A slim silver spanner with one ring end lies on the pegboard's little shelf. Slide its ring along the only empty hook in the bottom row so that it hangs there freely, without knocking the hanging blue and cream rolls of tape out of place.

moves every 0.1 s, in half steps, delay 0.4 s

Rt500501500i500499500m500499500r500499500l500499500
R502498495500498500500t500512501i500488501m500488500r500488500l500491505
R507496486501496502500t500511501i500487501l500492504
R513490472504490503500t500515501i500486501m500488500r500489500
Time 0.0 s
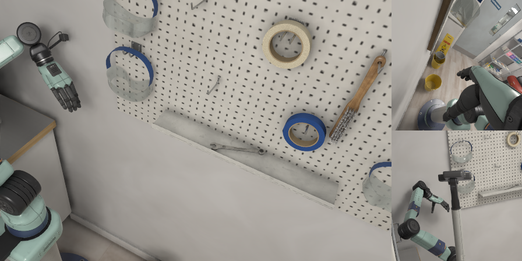C545 R413714487507600500575495434096t515488623i521606624m504606625r487607622l472604602e320701445

R520484458506486504500t500513500i500488500m500488500r500489500l501490504
R527476439509478505500t500513500i500488500m500488500r500488500l500487502
R537470423510474507500t500512500i500490500m500488500r500488500l500487501
R544466406511468508500t500505500i500496500m500494500r500490500
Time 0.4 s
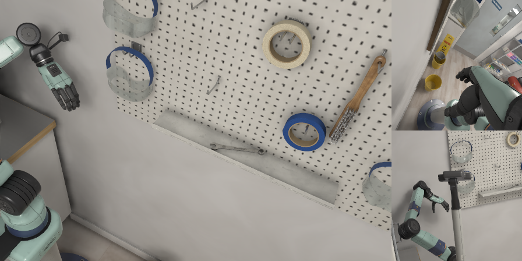C545 R414713485506600501576496435082t515498624i521594625m504596625r487596622l472596606e320701444

R549462397511464510500t500503500i500496500m500495500r500495500
R552458389513462509500t500502500m500496500r500497500e522480439
R553458387513462509500t500504500i500496500m500498500e529478449
R552458385513462509500t501515498i500491499m500496499r500499500e537476456
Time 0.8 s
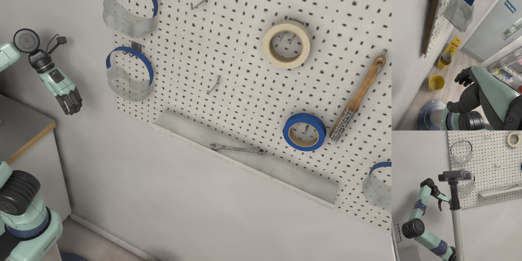C545 R419709474502600507585502447053t515513624i521580626m504582625r488582622l473581609e321697434

R555458386513462509500t500505500i500497500m500498500
R556458388515462508500t500498500i500502500m500499500
R557460391514462507500
R562466400514462502500m500501500
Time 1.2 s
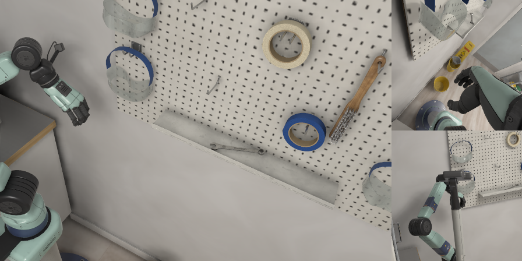C545 R429701453492599515595512470046t515516624i521577626m504578625r488578622l473580609e326693422

R569472412514462496500
R581480427515462489500
R587488441516464482500
R596498455519466474500
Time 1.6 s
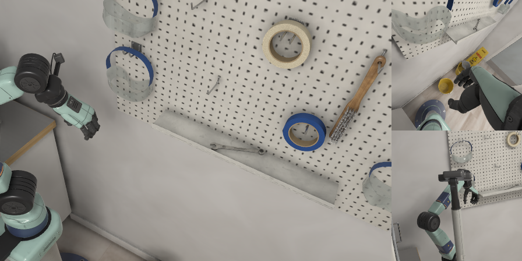C545 R439693433482596522598519496044t515518624i521577625m504576625r488578622l473580609e336687415

R604504467521466466500e577478517
R611510477522468461500
R614512480523468459500
R615514481523468459500
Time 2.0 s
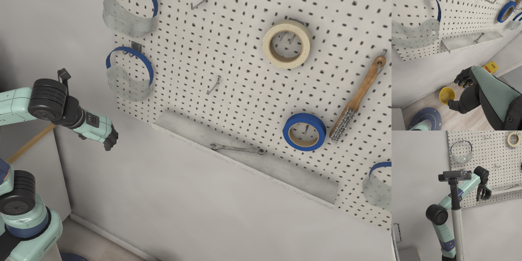C545 R455689420484595527597510522045t515517624i521577625m504577625r488578622l473580609e351681414

R617514485524468458500
R617514485524468458500
R617514485524468458500
R618516482524468458500
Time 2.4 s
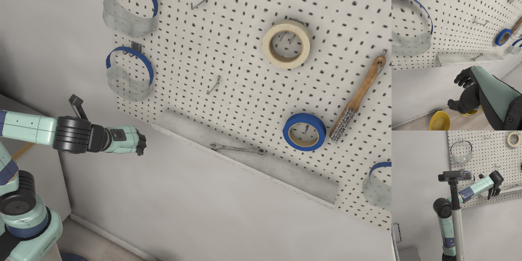C545 R476691416499592539589483542046t515517624i521577625m504577625r488578622l473580609e367677418

R618516482525466459500
R619518482525466459500
R619518482525466459500
R611518483524468462500
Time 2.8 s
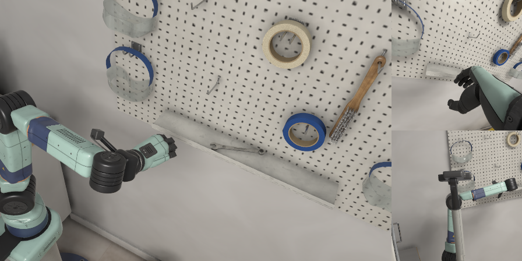C545 R498693414514583553571454554046t515517624i521577625m504577625r488578622l473580609e396678427

R603516485523470465500
R589512487520474468500
R575510489519478474500
R554506492513484481500
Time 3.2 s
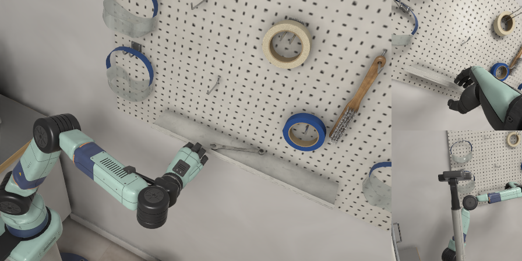C545 R521695411521570569543430558046t515517624i521577625m504577625r488578622l473580609e426689421

R537504494509490487500
R521500497507494492500
R510500498
hold
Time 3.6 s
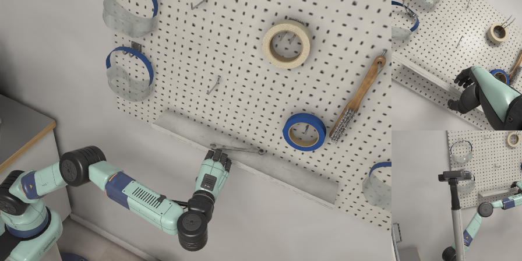C545 R537697410521557579519418554046t515517624i521577625m504577625r488578622l473580609e446705406

R500500500500500500500
hold
hold
R503500505
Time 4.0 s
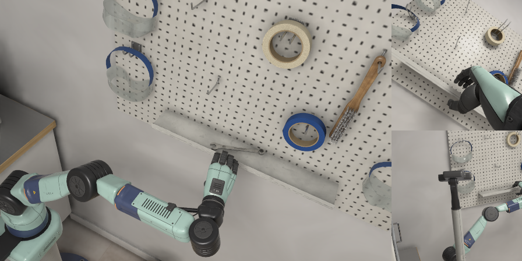C545 R541697409520553582513415551046t515517624i521577625m504577625r488578622l473580609e451713400

R508502512502500499500
R516506525504498498500
R526510536505498497500
R534512548507498497500
R538512553510498498500
R540512556510496498500
R538514553508496498500
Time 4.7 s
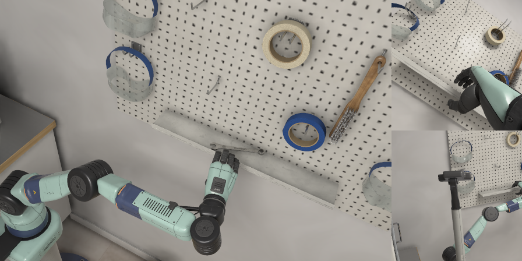C545 R543698411521552583512415551046t515517624i521577625m504577625r488578622l473580609e452714401

R532516545505498497500
R524518533505500497500
R514520520504500498500
R506522508
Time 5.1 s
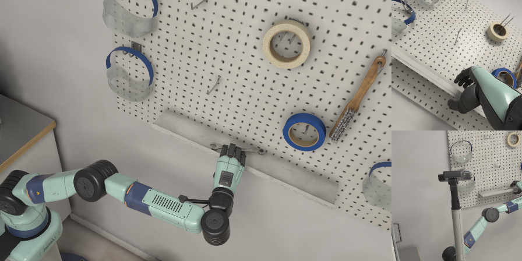C545 R549700421520547586510412546046t515517624i521577625m504577625r488578622l473580609e456718403

R501520502
R500514500
R500510500
hold
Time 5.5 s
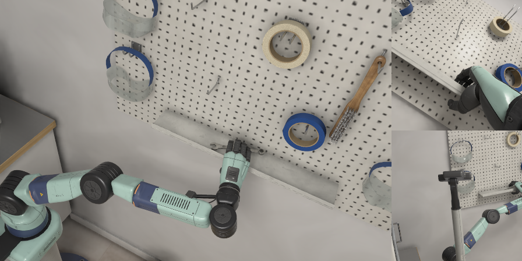C545 R554703428519544588508410543046t515517624i521577625m504577625r488578622l473580609e459722405

Ri500497500m500497500
hold
Ri500496500m500496500r500499500
hold
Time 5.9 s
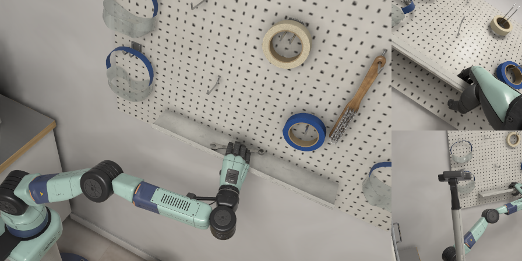C545 R554706428519543588508410543048t515517624i521579626m504579625r488578622l473580609e459721406

Ri500495499m500495499r500498500
R499506503e502502510
R495508503i500495499m500495499r500498499
R489508505498502501500i500495499m500495499
R483508506498504501500i500494500m500494500
R477508508498506501500
R474508510498506501500i500493500
R472508511498506501500m501493499
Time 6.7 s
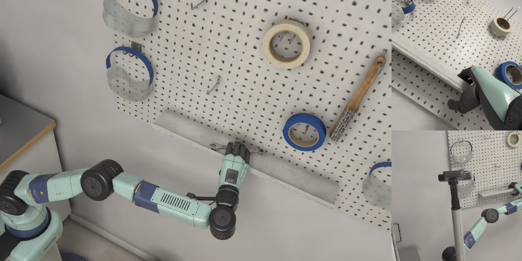C545 R554706428520543588508410543048t515517624i521579625m504579625r487578622l473580609e459721407

R469508514498506501500
R467508513498506501500i501492499m501492498r500499500
R463508515496506502500m501492498
R462508513497508504500m501492498r500499501
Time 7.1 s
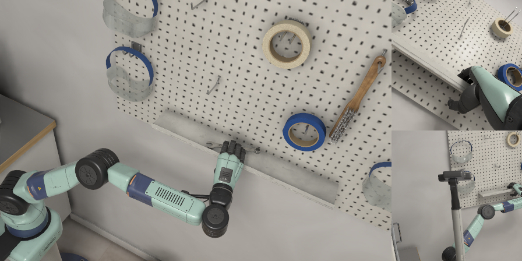C545 R550706429523543587509410542048t515517624i521579625m503579626r487578621l473580609e454713412

R459508517497508504500m501492498
R457510516498508501500i500492499
R453510518498510501500i500492500m501492499
R451508518498510501500
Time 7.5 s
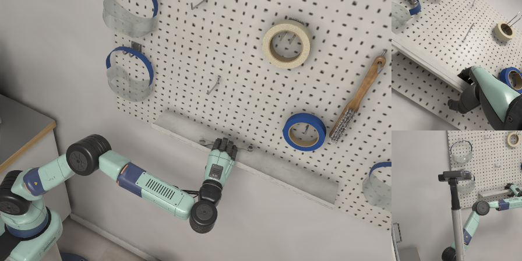C545 R544706432527543586511410541047t515517624i521578625m504579625r487578621l473580609e447704418

R450508521496510502500i499493500m501491499
R449506517496512502500r501497499e438462529
R443504520498512501500i499496499
R441504521498512501500i500496499m500496499
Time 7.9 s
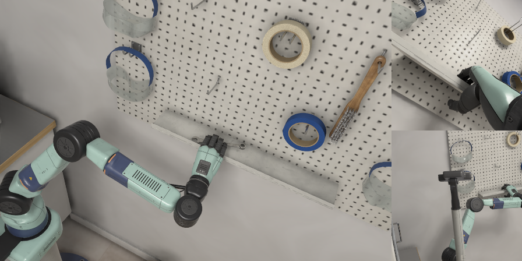C545 R537706434532542585514409540046t515517624i522577625m504578625r487578622l473580609e437696423

R438506523498512501500i500497499m499496499
R436506523499514503500m499497499
R432506525499514503500i501498499m499497499
R431504528498514501500i501498500m500498499r500498500
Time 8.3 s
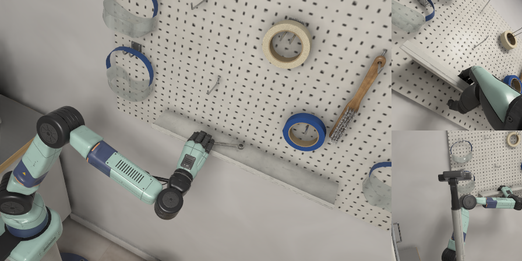C545 R527706438538543582517410540043t515517624i521575626m505574625r488578622l473580609e425688428

R433504527498512501500r499499500
R434502529498508501500r499501500
R436502528498506501500i500498500m501498500
R437502530r500502500
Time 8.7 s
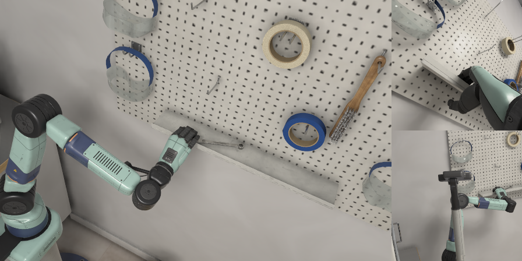C545 R516706442545543578521410538044t515517624i521575625m504575625r488577621l473580609e409681429

R440502528
R447502527m500498500
R456500523
R468500517m500499500
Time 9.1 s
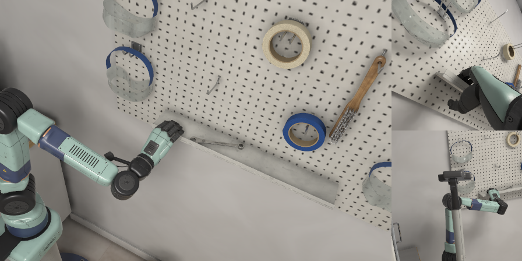C545 R504706447550543575523410537044t515517624i521576625m504576625r487577621l473580609e391677426

R480496509i500498500
R491490504500498500500
R496486502504492498500i500500499
R499482503509484496500i500502500m500501500
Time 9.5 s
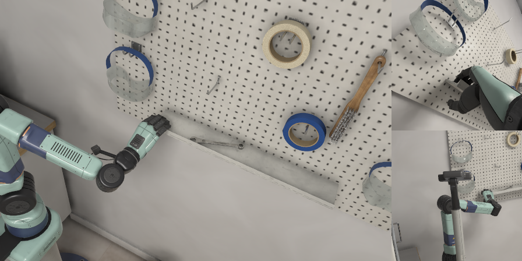C545 R494706452551544574524410537045t515517624i521576625m504576625r487578621l473580609e378676422

R500486504515474495500
R502490508519468493500
R502494508521464492500m500501500
R500494509523462492500
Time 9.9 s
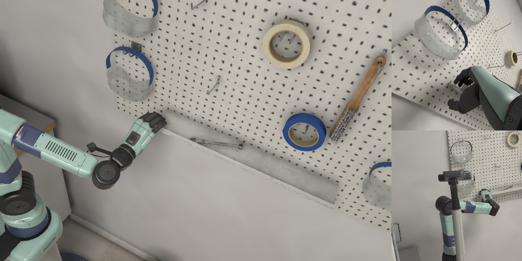C545 R491705453549543575523410537044t515517624i521575625m504575625r487578621l473580609e375676421

R499494507521466492500
R499496507517472494500
R500498504512482497500
hold
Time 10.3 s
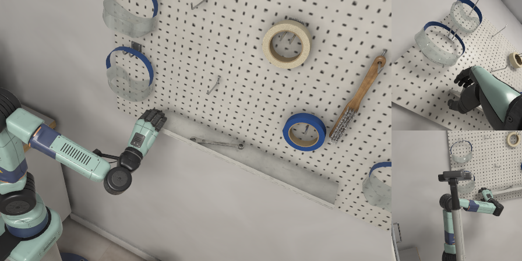C545 R491702455536533587513406530045t515517624i521577625m504577625r487578621l473580609e388677426

hold
hold
R511498495496498502500t500497500i500503500m500503500r500503500l500503500
R525498486494496501500
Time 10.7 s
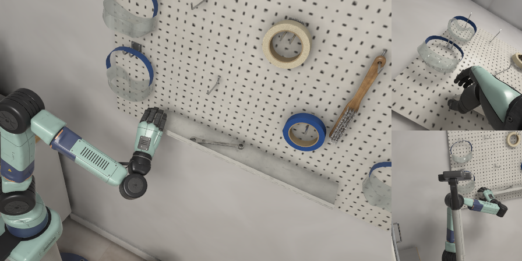C545 R490701456520521596504402521045t515517624i521577625m504577625r487578621l473580609e401679429

R548498475490494502500t500497500i500503500
R564498468486490502500
R579496461482488504500e590532489
R584496458482486504500e592536470
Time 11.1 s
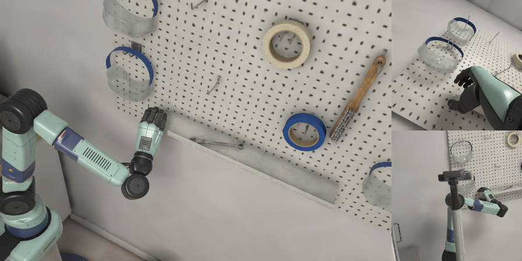C545 R490701456518521596504402521046t515516624i521577625m504578625r487578621l473580609e402679430

R585496456482486504500e588540452
R586496457482488504500e586546442
R584496458482488504500e582550435
R582496459484490503500e579556432
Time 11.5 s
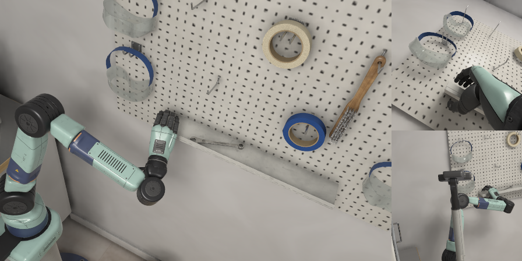C545 R501700451512530595504405530051t515514624i521580625m504580625r487581621l473582609e415683430

R574498461487492501500e571558436
R567500464
R558502468
R552504474500500500500
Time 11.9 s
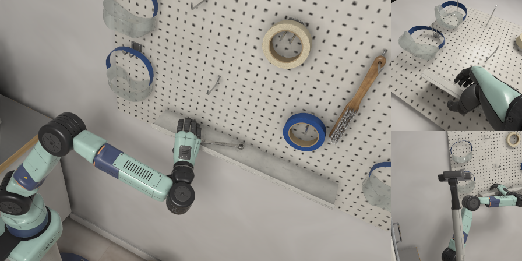C545 R517700443502542591503409541052t515514624i521580625m504580625r487581621l473582609e432692420

R543508478
R535512481
R525516486
R518520492
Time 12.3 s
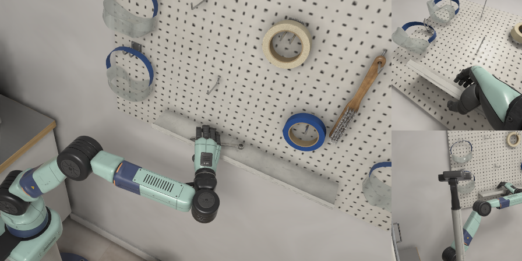C545 R530700436499547588502412547052t515514624i521580625m504580625r487581621l473582609e445703410

R510522498
R504522500
R500516500
R500512500
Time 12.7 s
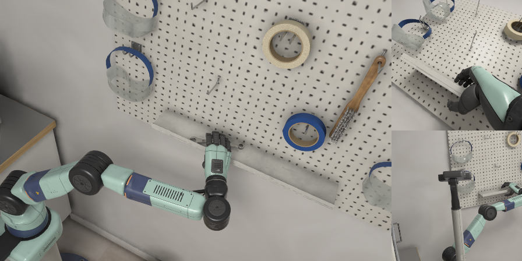C545 R537702432498547588502412547052t515514624i521580625m504580625r487581621l473582609e452712405

hold
hold
Ri500497500m500496500
Ri499496500r500498500
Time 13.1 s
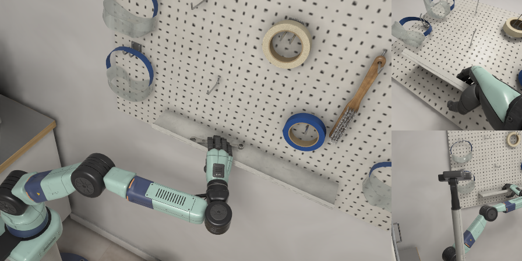C545 R538706431499547588502412547053t515514624i521581625m504582625r487581621l473582609e453713405

Rm500495500
Ri500495500
R499508503i500495500m500494500r501497500
Ri500495500
R495510504498502501500m500493499
R491512509i500494500
R484512514498504501500
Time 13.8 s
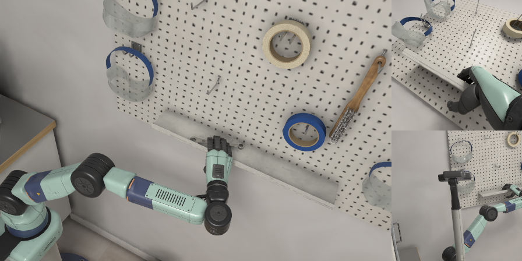C545 R538706431499546589502411546054t515513624i521582625m504583625r487582621l473582609e453713405

R483512515496504502500i500493499m501492499r500496501
R477510517496506502500
R475512518496506502500i500492499m501491499r500496500
R471512518496506502500m501491499
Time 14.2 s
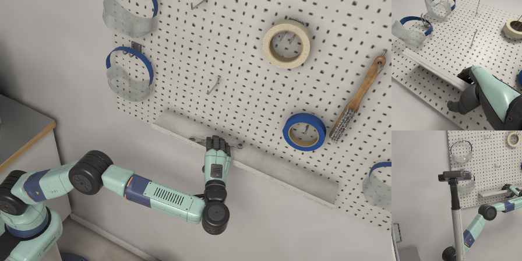C545 R537706432500546589502411546055t515513624i521582625m503583625r488582621l473582609e451711406

R469512519496506502500i501492500m501491499r500496499
R465512519496508502500m501490499
R463512520496508502500
R461512520496508502500m501490499r500495500
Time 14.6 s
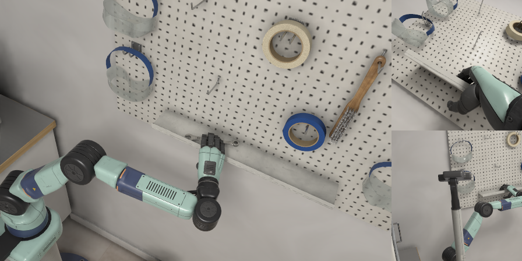C545 R533706434504546589504411545054t515513624i521582625m504582625r488582622l473582609e446704409

R461512520496508502500i500492500m501490499
R458512520496508502500i500491500
R458512520496510502500
R459512521496508502500m501489499r501496499
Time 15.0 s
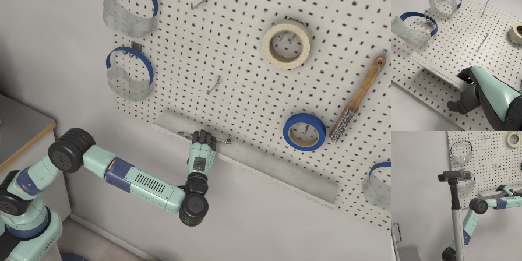C545 R527706437509546589507411545053t515513624i521581625m504582625r487581622l473582609e438697413

R463514520496508502500
R472514515
R481514511497504504500
R490514507m500489498
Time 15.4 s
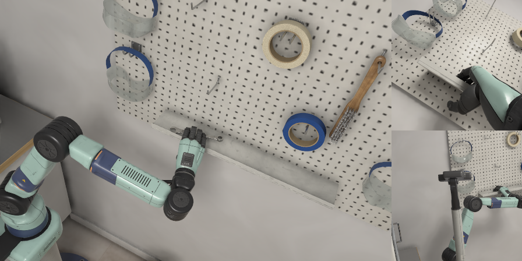C545 R520706440514545588509411545053t515513624i521581626m504581625r487581622l473582609e428690416

hold
hold
hold
Rm500489497
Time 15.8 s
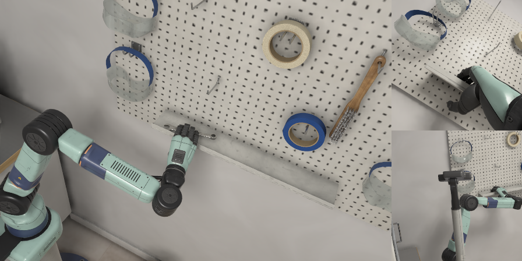C545 R515706442518545587511411544053t515513624i521581626m505581626r488581621l473582609e421686418

Rm500488497
Ri499491499r500497500
hold
Rr499497500
R499514503496500502500i500491499
R494514505496502502500
R486512507496504502500m501488498
R476512511497506504500
R470512512497508504500i501491499r501497500
R463512515497508504500
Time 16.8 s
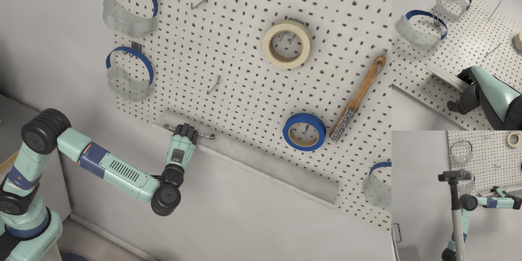C545 R515706443518545587511411544053t515513624i520580625m503581625r487581622l473582609e420685419

R459512517496508502500
R457512520496508502500
R455512521496508502500
R454512524496508502500m501489498r501498499
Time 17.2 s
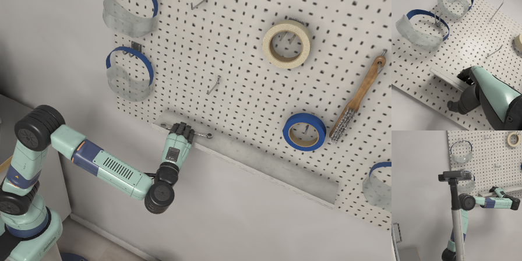C545 R511706444521545587513411544052t515513624i520580625m504581625r487580622l473582609e415683420

R454512524496506502500i500493500
R455510526497506504500
R458510524497504504500r500499500
R462508522496504502500i500494500
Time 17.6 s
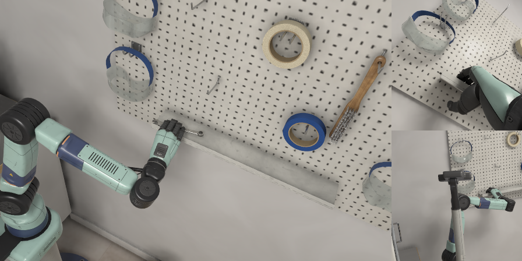C545 R504706447526545585515411543051t515513624i521579625m504580625r487580622l473582609e405680421

R471508518
R479508512m501491498r499500500
R488506508499500503500i500496500
R492502506r499501501
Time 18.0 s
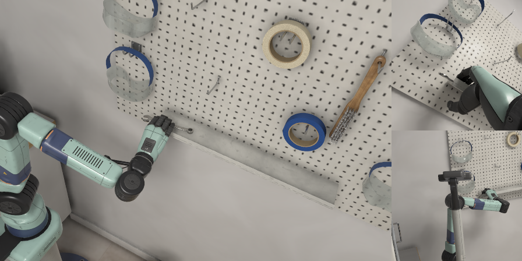C545 R496706450530546584518411542051t515513624i521579625m504579625r488580621l473582609e393677422

R496496506501498502500m500492499
R498490505505494497500i500498500m500494499r500501500
R499488507513488494500
R499486507521482492500i500503500m500499500
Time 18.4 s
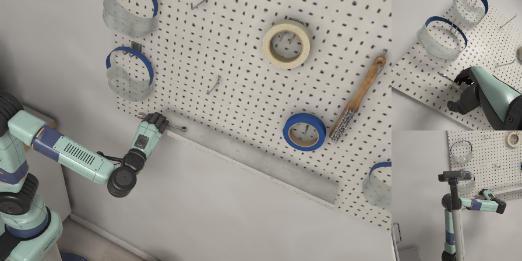C545 R492706452531546583518411542050t515513624i521578626m505578625r487580621l473582609e388677423

R498488510526480490500i500504500m499504501
R498492510528478489500i500504500m499507501
R500494509524482491500i500503500m499507501
R501496506519486493500
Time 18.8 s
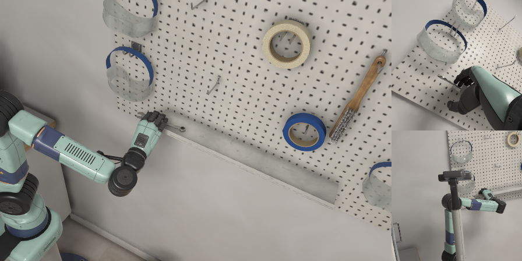C545 R491704454528543586516410540046t515513624i521575626m505572624r487581621l473582609e389677423

R500496504512492497500
hold
R498498501502498499500
R500500500
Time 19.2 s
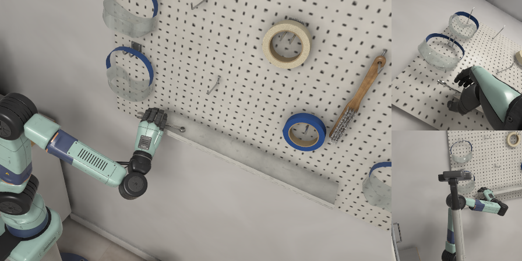C545 R490701456519526595506403526051t515513624i521579626m504578625r487581621l473582609e398678423

hold
hold
Rt500506500i500495500m500495500r500495500l500494500
hold
